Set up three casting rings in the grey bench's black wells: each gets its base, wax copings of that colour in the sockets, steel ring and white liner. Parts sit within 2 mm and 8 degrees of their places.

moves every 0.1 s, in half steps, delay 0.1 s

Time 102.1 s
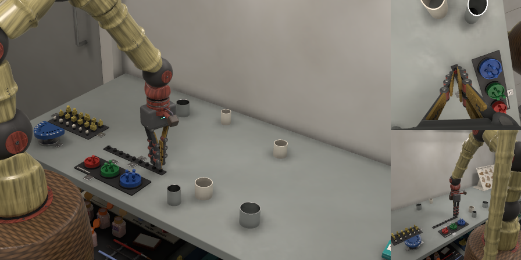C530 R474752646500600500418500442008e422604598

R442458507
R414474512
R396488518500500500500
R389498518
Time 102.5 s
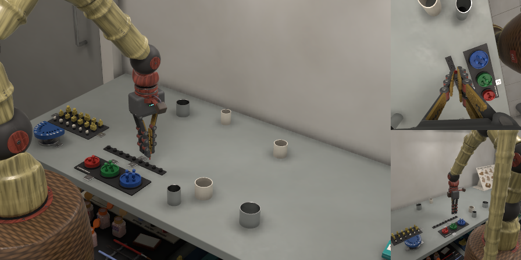C530 R461745648500600500418500442008e411600594

R389498518
R390500516
R390498516
R401498513
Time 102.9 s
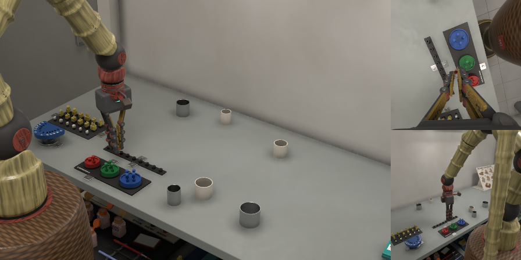C530 R438745652501600500418501442008e402597592

R417500511
R445508507
R470514503
R488510500
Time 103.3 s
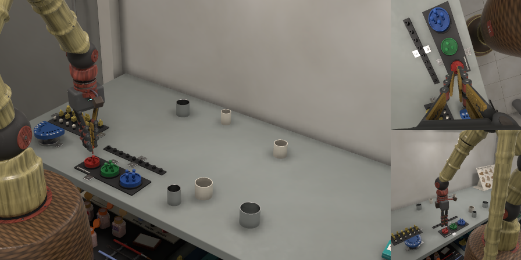C530 R422746655501600500418500442008e399597592

hold
hold
hold
hold
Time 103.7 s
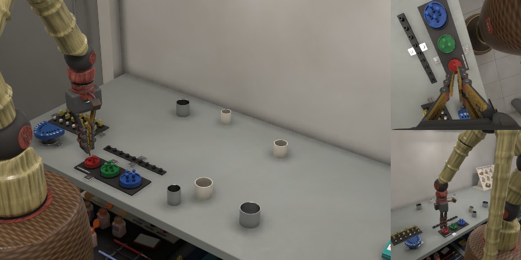C530 R422747655500600500418500442008e399598592

R499502497
R498506499
R498506499
R501504498
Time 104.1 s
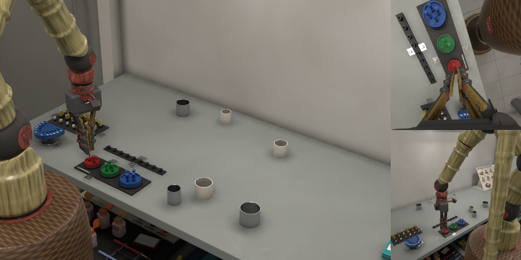C530 R421749655500600500418500442008e399598593

R501506498
R501508498
R499510497
R499508497
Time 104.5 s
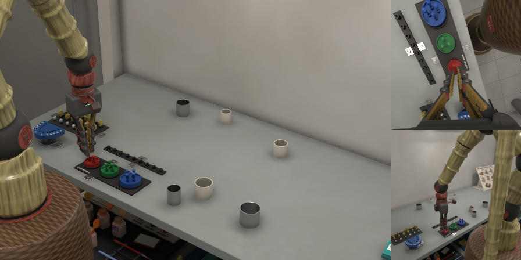C530 R421750655500600500418500442008e399599595

R500504496
R502500497500500500504
hold
hold
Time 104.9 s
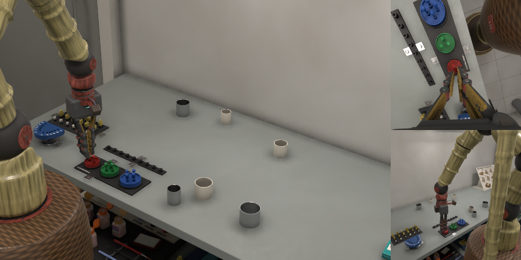C530 R421752655500600500418500442008e400600596

R499496497
Re496506491
hold
hold
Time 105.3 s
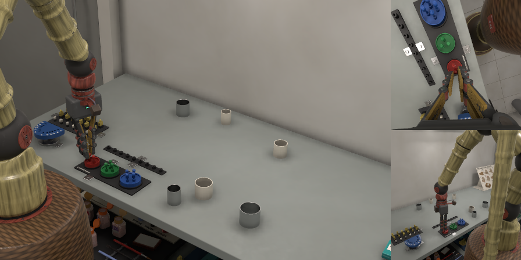C530 R421752655500600500418500442012e400600595

R501482498
R503466495500502500540
R518456485501508498540
R536456470500514500540
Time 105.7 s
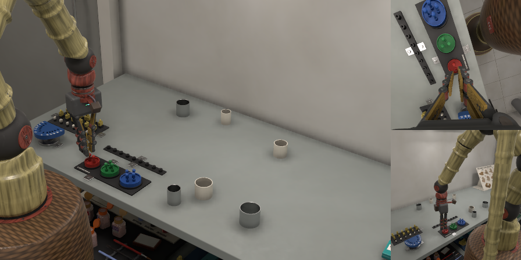C530 R422747655500600500418500443012e398598591

R560470454500520500540
R576486443500524500540
R584496436500526500500
R586496437498526499500e516504484
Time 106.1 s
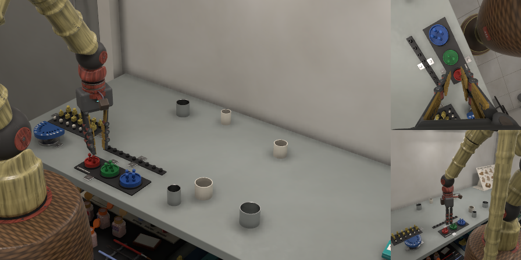C530 R433743647500600500411500454032e399596585

R584498436498524499500
R584500436499524497500
R584498436499526497500
R584498436497526498500
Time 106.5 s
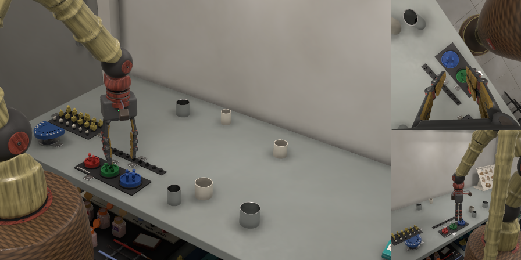C530 R453743632499600501404499473056e404596582

R586498437497524498500
R586498437499524497500
R585498434499526497500
R582498437497526498500
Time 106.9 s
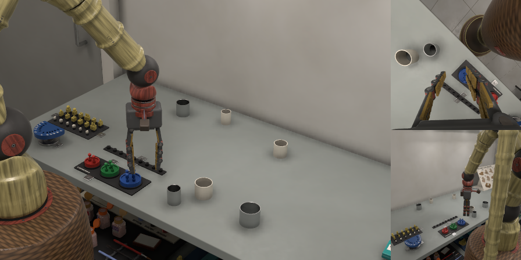C530 R468743621499600501401499488056e410597581

R572502445497522498500
R562504455498518499500
R538510471499512497500
R518514485
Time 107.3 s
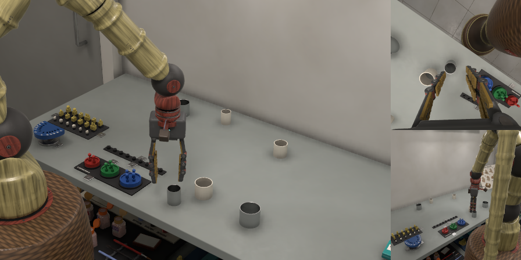C530 R485743609499600501400499506056e419599580

R503512495498502496500
R498502499498502499500
R497498501
hold
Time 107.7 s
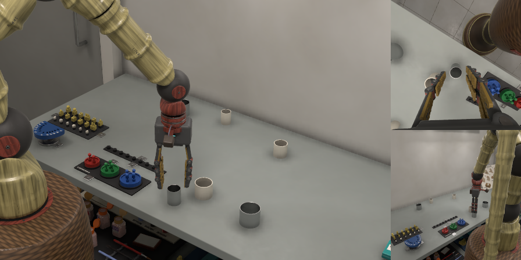C530 R486746608500600500400500508056e421600581

hold
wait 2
R496498500
hold
hold
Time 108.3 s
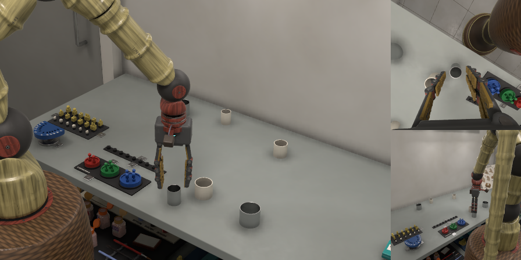C530 R486746608500600500400500508056e421600581

hold
R500502500
R502510501
R500516500
R500518500
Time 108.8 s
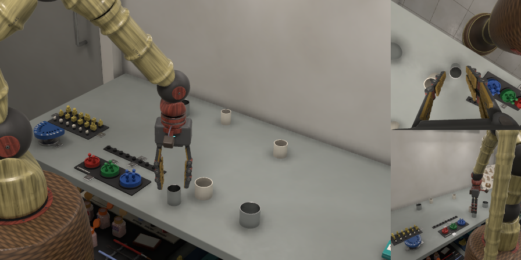C530 R486747608500600500400500508056e422600581

R498516499
R498510499
hold
hold
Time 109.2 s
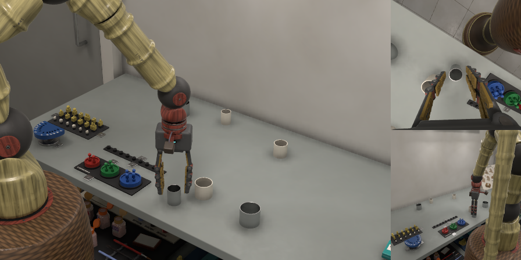C530 R486751608499600500400499508056e424602582

R498498499501500498473
R498498499
R498498499500500500500
R498496499
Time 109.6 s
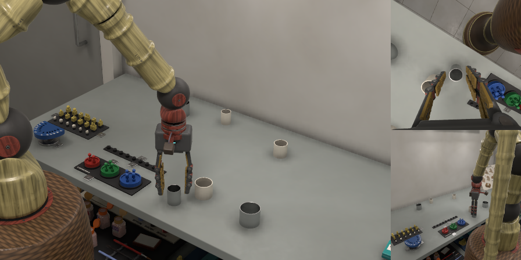C530 R486751608500600500400500508056e424602582

hold
hold
hold
hold
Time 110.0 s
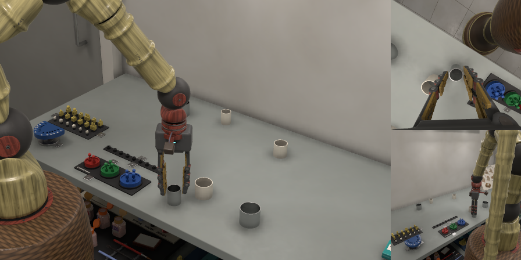C530 R487751608500600500400500508040e424602582

hold
hold
hold
R498498499500500500504
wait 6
R498486499
R496472500
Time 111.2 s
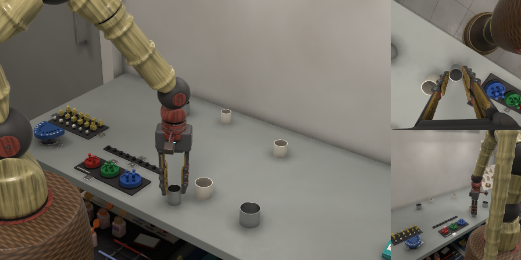C530 R486750608500600500400500508037e424602582

R490450506500502500500
R477436514500506500500
R454438531500510500500
R433448546500510500500
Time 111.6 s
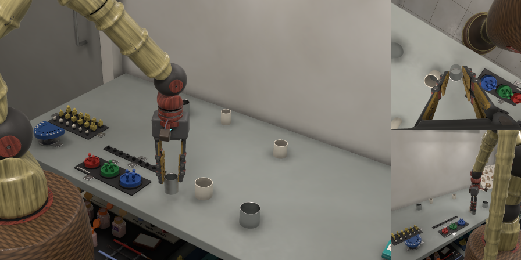C530 R482739611500600500401500512037e414597580

R418466556499510502500
R414478558499512502500
R413490560502512501500
R413496560502510501500
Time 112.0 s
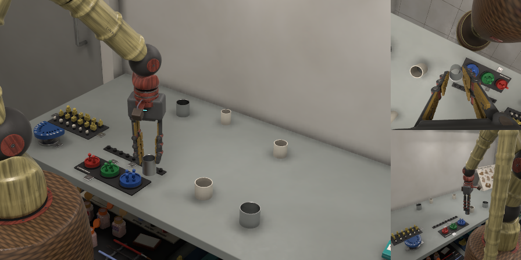C530 R465734624501600499402501520037e403594579

R411498559501510503500
R411498559502510504500
R413498560503512502500
R414498558502512501500
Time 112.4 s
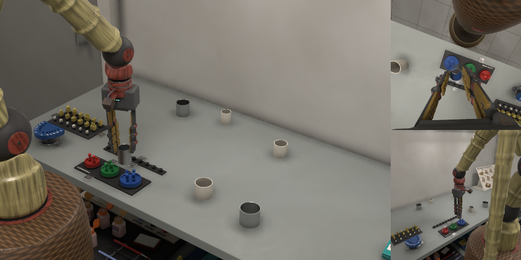C530 R446734637501600499404501528037e398593579

R414498558501510503500
R415500557502510504500
R425504551502510504500
R439508540502508501500
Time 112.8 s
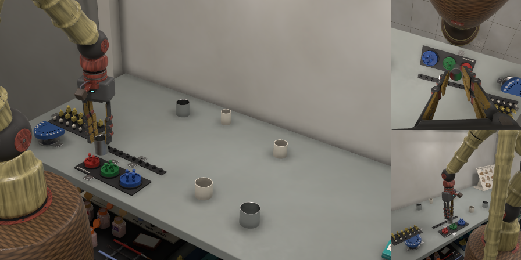C530 R429735649501600499406501535037e396593582

R462514524502506501500
R484518511
R497514501
hold
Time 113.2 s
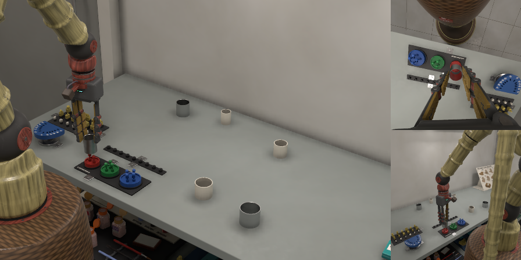C530 R424739653500600500407500537037e397594586

hold
hold
hold
hold
hold
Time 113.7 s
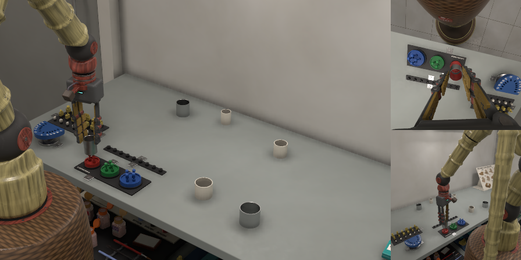C530 R424739653500600500407500537037e397594585

R504496498
hold
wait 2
R499498497
R499502495
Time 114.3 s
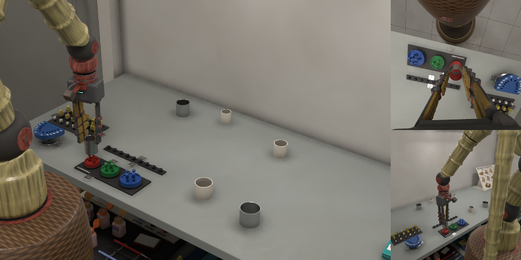C530 R424739653500600500407500537037e397594586

R499506495
R500508496
R501508498
R501508498
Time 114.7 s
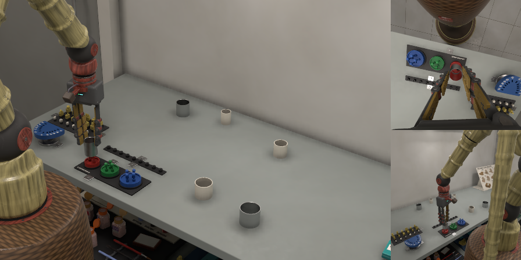C530 R424740652500600500407500537037e397595587

R499508497
R500508496
R500508496
R499508497
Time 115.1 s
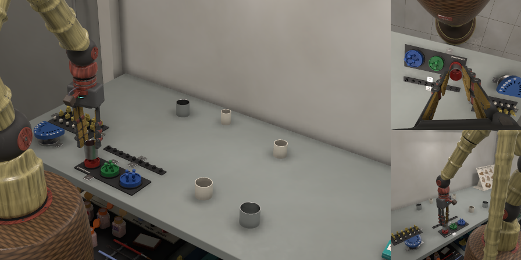C530 R424743652500600500407500537037e398595588

R499508497
R501508498
R501506498
R501502498
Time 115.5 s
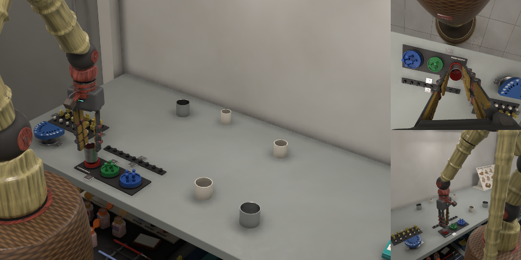C530 R424745653500600500407500537037e399596590

R500500496
R500502496
R499504497
R501504498
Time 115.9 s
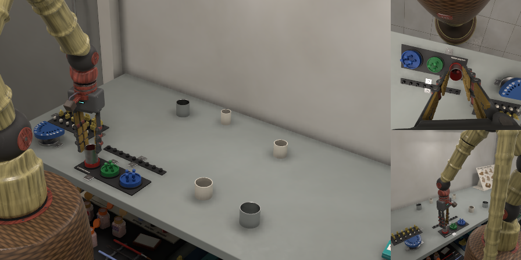C530 R424746652500600500407500537037e399597591

R501502498
hold
hold
hold
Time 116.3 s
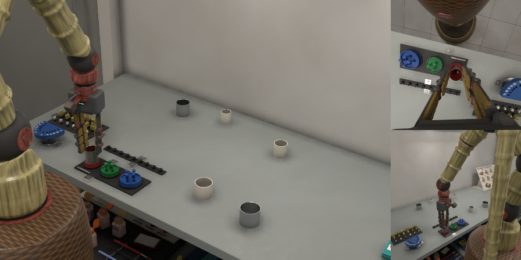C530 R424747653500600500407500537037e399597591

hold
R499498497500500500510
R499498497500500500509
hold
hold
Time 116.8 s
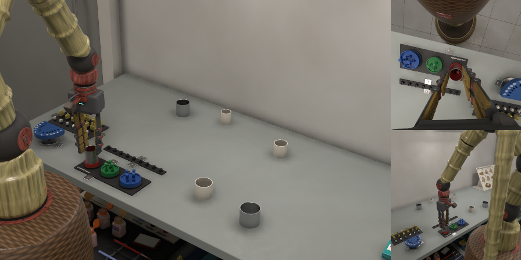C530 R424747653500600500407500537037e399597591

hold
hold
hold
hold
R501480498
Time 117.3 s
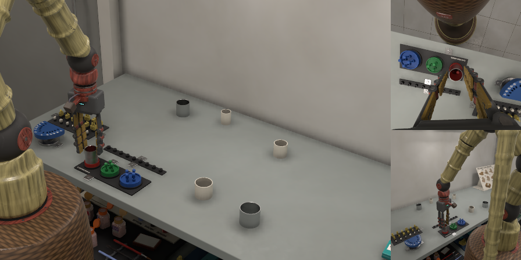C530 R424747653500600500407500537046e399597591

R504464500500500500518
R519462518
R536474542
R553488564
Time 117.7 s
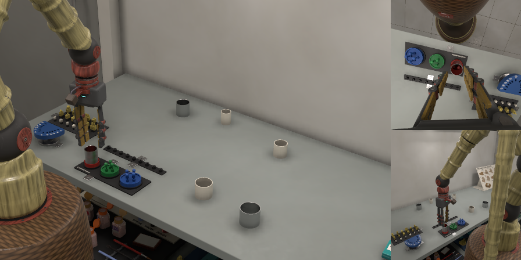C530 R426742655500600500407500537046e399595589

R563494577
R569496580
R566496577
R566496577503500499500
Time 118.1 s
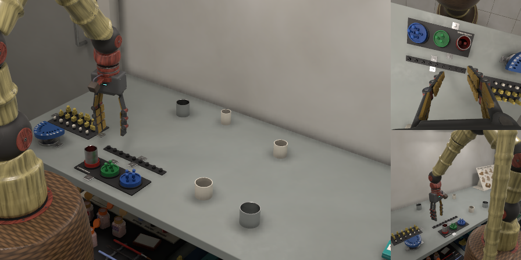C530 R440741672500600499407500537064e406599602

R566496577
R567498579
R567498579
R567498579
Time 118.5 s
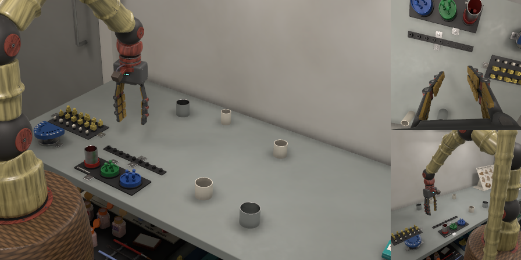C530 R456741691500600499407500537064e417607618

R567496579
R567496579
R568496578
R568496578
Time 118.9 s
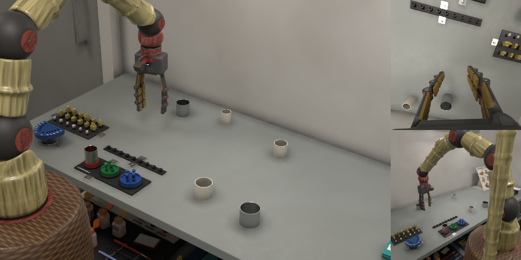C530 R470741708500600499407500537064e426616631

R567496579
R565498578
R564498576
R556504566
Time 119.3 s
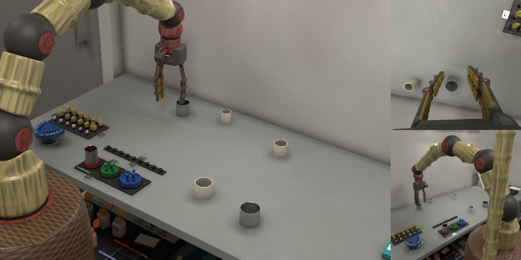C530 R484741725500600499407500537064e434629643

R545510553
R527518530
R510518511
R499510497
